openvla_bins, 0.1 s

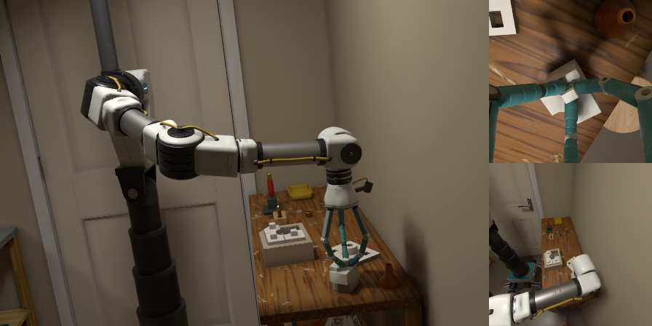R 248 239 1310, 13 96 23, -6 24 -97, 11, tips 0 -12 198, 10 6 198, -11 7 198. Base. Camera 633, -12 -96 -23

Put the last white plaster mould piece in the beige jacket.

127 120 126 128 128 128 0 128 128 128 128 128 128 128 128 128 128 128 128
